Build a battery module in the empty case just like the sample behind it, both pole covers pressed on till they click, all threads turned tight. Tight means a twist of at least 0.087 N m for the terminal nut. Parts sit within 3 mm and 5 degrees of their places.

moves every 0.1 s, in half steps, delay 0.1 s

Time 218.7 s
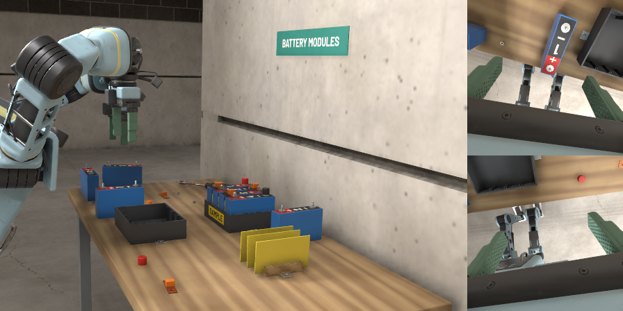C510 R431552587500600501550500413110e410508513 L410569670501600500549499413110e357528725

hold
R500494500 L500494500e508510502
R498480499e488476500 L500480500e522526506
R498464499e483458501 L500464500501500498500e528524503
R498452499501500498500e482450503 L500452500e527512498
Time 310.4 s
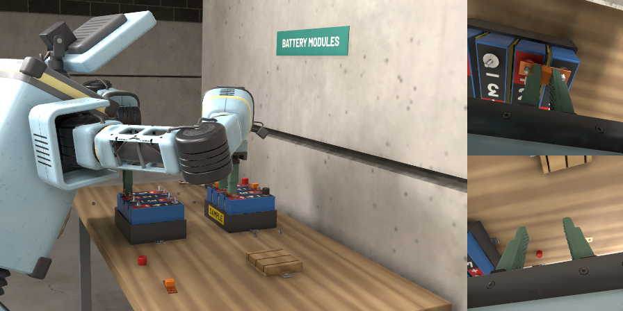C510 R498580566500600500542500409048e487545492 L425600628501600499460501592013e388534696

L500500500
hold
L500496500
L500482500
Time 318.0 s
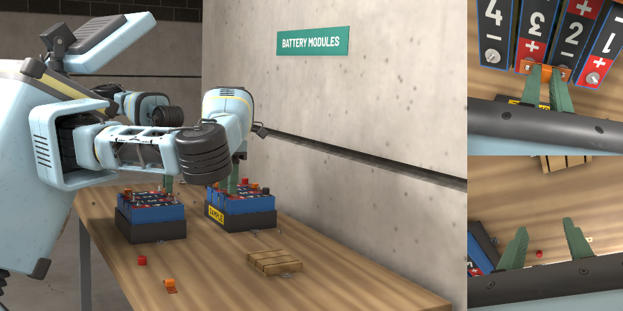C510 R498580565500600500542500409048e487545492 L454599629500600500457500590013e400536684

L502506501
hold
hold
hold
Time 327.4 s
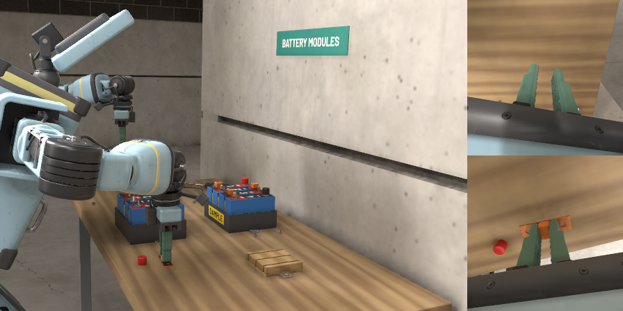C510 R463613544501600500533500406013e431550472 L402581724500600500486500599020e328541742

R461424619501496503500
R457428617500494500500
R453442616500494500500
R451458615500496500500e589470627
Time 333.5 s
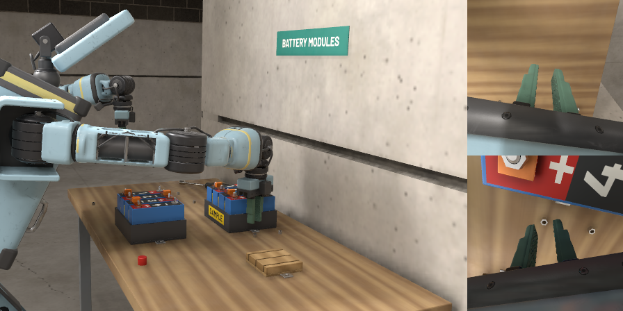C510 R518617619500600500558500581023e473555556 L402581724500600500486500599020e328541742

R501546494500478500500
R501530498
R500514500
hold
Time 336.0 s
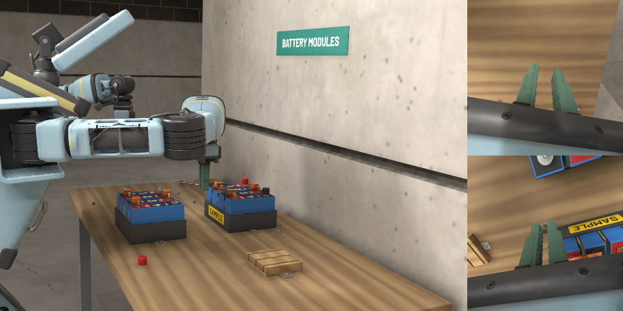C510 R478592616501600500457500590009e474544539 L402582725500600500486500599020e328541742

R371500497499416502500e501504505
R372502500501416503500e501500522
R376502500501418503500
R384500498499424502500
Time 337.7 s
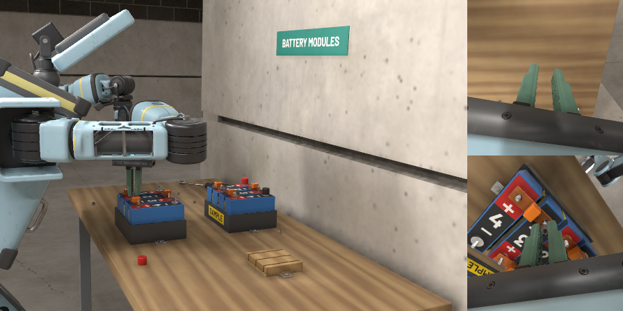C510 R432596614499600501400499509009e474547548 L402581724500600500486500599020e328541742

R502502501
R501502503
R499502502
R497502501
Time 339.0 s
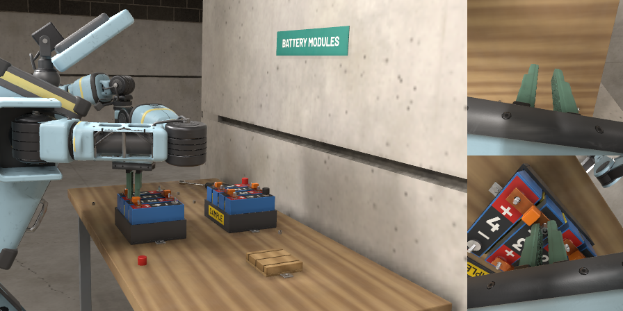C510 R432599614499600501400499509009e474549548 L402581724500600500486500599020e328541742

R502500501500598500500
R502500501500616500500
R502500501500616500500
R502500501500616500500e499492497
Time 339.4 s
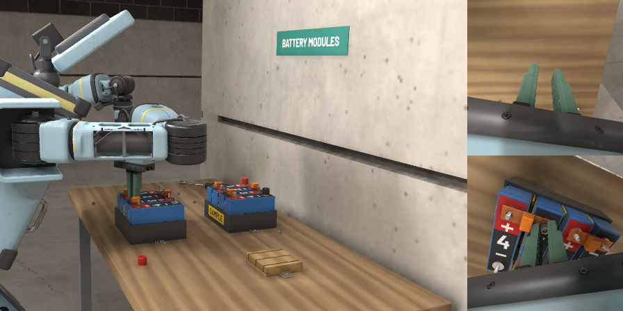C510 R432599614499600501421499562009e474548548 L402581724500600500486500599020e328541742

R500500500500618500500
R500500500500618500500
R500500500499616502500
R499500502499614502500e501492498
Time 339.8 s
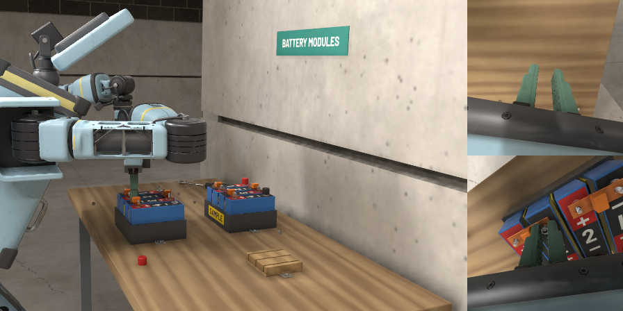C510 R432599613500600501497499600009e474547547 L402581724500600500486500599020e328541742

R499500502500614500500
R499500502500616500500
R499500502502616501500
R499500502502616501500e500496500
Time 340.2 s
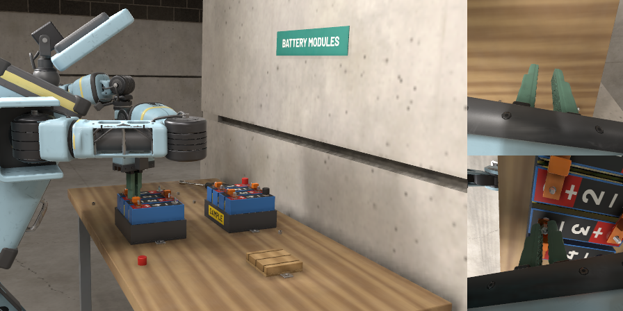C510 R432599613500600501574500567009e474546548 L402581724500600500486500599020e328541742

R499500502500616500500
R501500503500616500500
R501500503502616501500e498490499
R501500503502616501500
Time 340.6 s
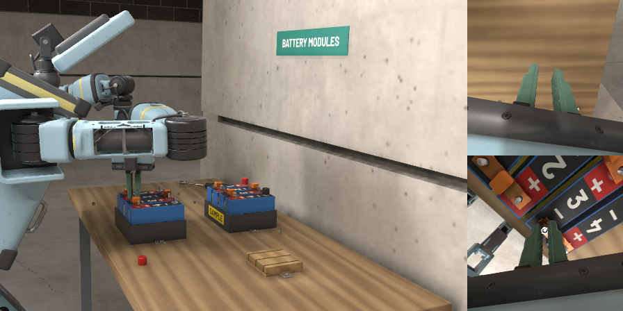C510 R432599613500600501599500486009e474546548 L402581724500600500486500599020e328541742

R501500503500616500500
R501500503500616500500
R501500503500616500500e500492500
R501500503500616500500
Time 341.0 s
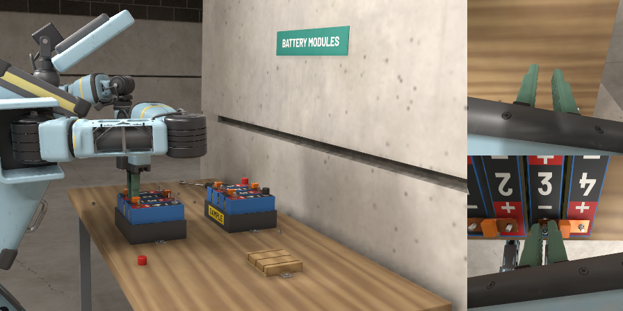C510 R432599613500600501553501415009e474545548 L402581724500600500486500599020e328541742

R501500503500616500500
R501500503500616500500e500492500
R501500503500606500500
R501500503500568500500
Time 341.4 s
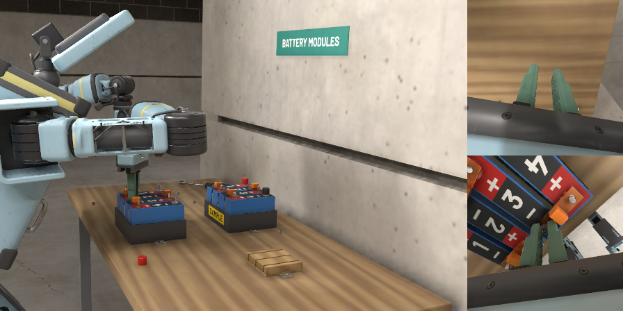C510 R432599613500600501469500405009e474543548 L402581724500600500486500599020e328541742

hold
R501500503502504501500
hold
R501500503501500498510
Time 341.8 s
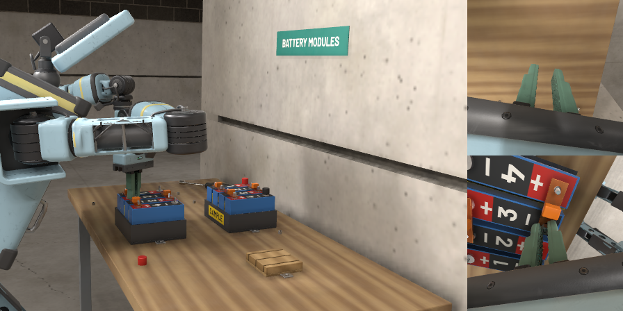C510 R432599613499600501442500419009e474543548 L402581724500600500486500599020e328541742

R501500503501498498505
hold
hold
hold
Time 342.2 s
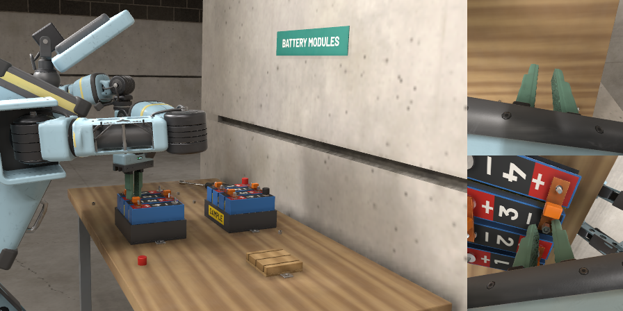C510 R432599614500600501442501418019e474542548 L402581725500600500486500599020e328541742

hold
R501498498
R501486498
R501476498500492500500
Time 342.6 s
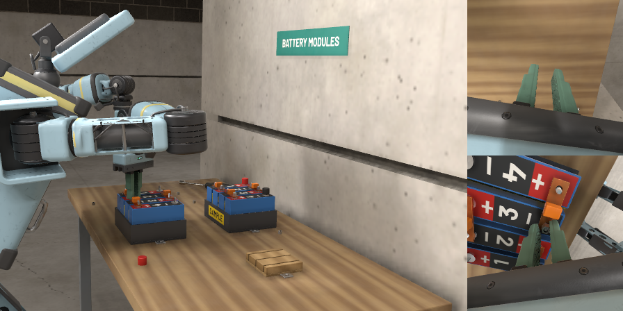C510 R432599614500600501442501418014e474542548 L402581725500600500486500599020e328541742

R500482500500454500500
R500494500500412500500
R500500500500390500500e500506500
R500500500500388500500
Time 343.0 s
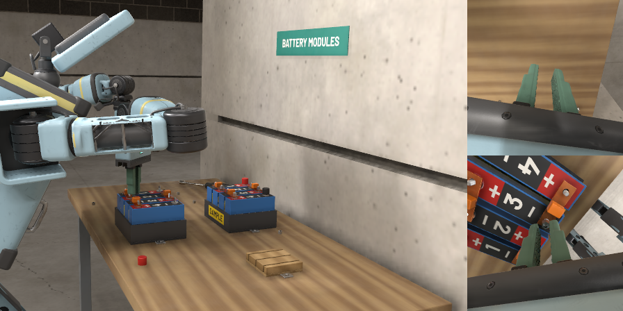C510 R432595614500600501473501404014e474542548 L402581724500600500486500599020e328541742

R500500500500386500500
R500502500500386500500
R500500500501386498500e501502498
R500500500501386498500
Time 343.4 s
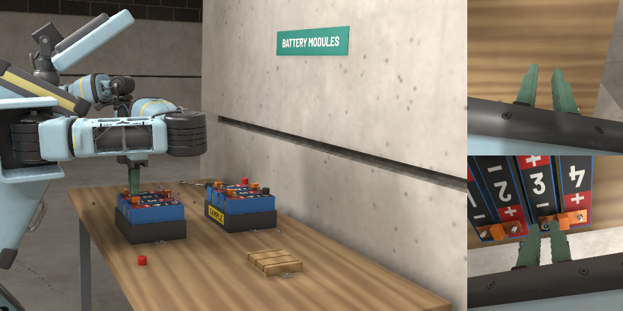C510 R432595614499600501555501416014e474544548 L402581724500600500486500599020e328541742

R500500500500386500500
R500500500500388500500
R502500501500388500500
R500500500501388498500e500502500
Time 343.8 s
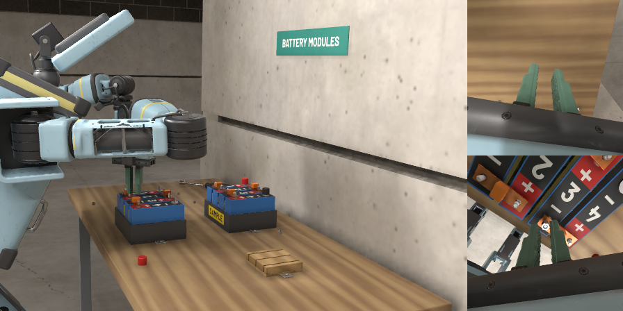C510 R432595614499600501599501487014e474545548 L402581724500600500486500599020e328541742

R500500500501386498500
R500500500501386498500
R500500500500386500500
R500500500500388500500e500504500
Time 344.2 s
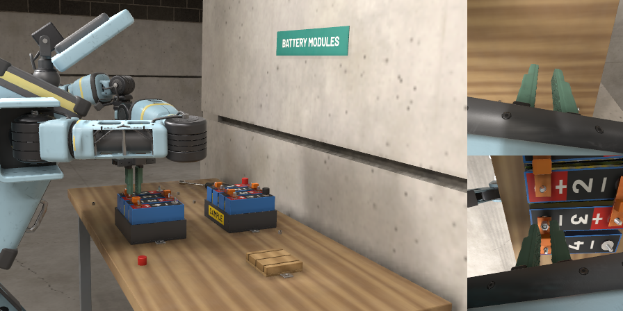C510 R432595614500600502575499566014e474547548 L402581724500600500486500599020e328541742

R500500500500388500500
R500500500501386498500
R500500500501386498500
R500500500501386498500e501502498
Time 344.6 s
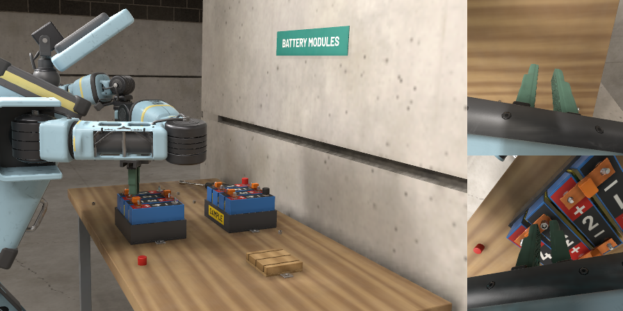C510 R432595614499600501500499600014e474548548 L402581724500600500486500599020e328541742

R500502500500386500500
R500500500500388500500
R500500500500388500500
R500500500501386498500
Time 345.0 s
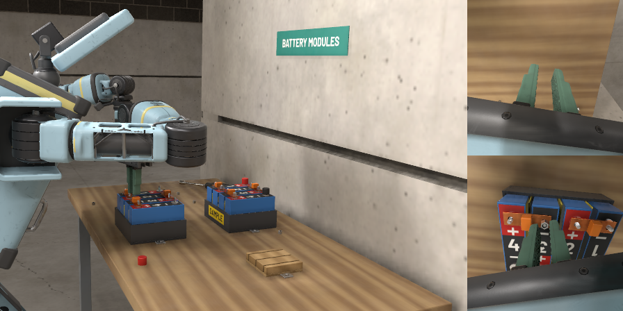C510 R432595614499600501425499566014e474549548 L402581724500600500486500599020e328541742

R500500500501390498500e501500498
R500510500500426500500
R500522500500470500500
R500518500
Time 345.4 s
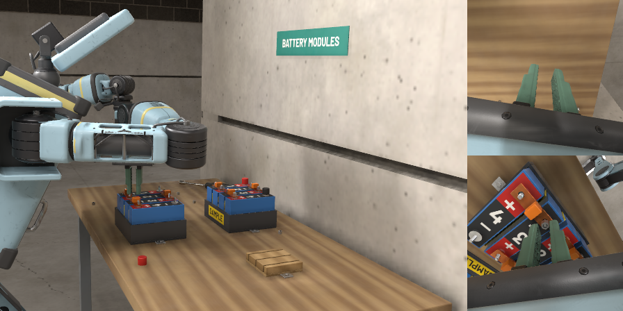C510 R432596614500600501400500498014e474550548 L402581724500600500486500599020e328541742

hold
hold
R500500500500500500486
hold
hold
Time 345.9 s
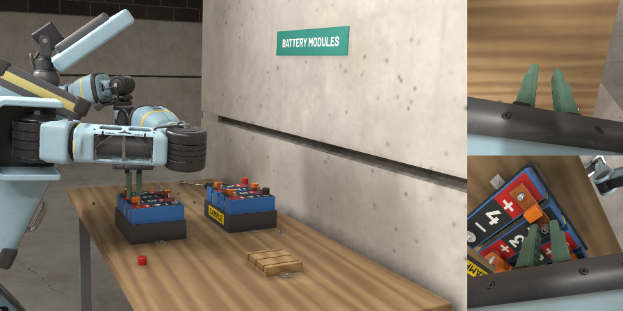C510 R432598614500600501400500495014e474552548 L402581724500600500486500599020e328541742

hold
R500500500500504500500
R500500500500538500500
R500500500500584500500
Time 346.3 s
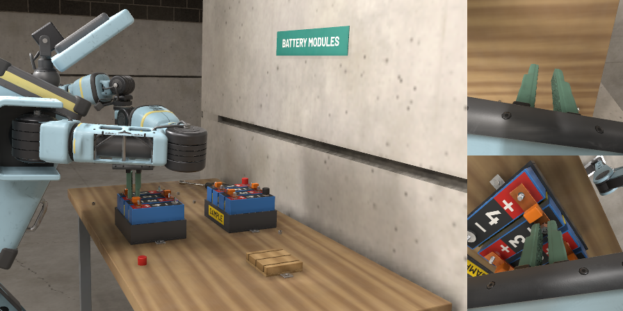C510 R432598614500600501400500496009e474552548 L402581724500600500486500599020e328541742

R500500500499606502500
R500502500499612502500e500494500
R500502500500612500500
R499502502500614500500
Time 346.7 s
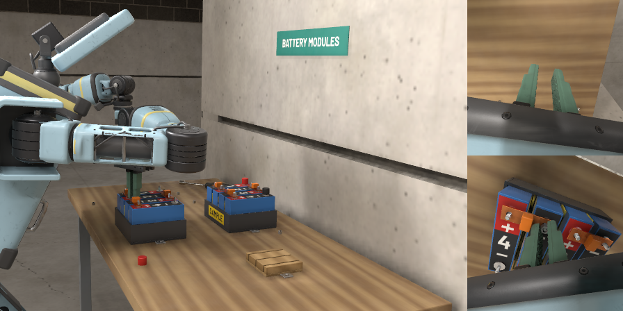C510 R432598613500600501422499563009e474552548 L402581724500600500486500599020e328541742

R499502502499614502500
R499502502499614502500
R499502502500614500500e502494497
R499502502502614501500
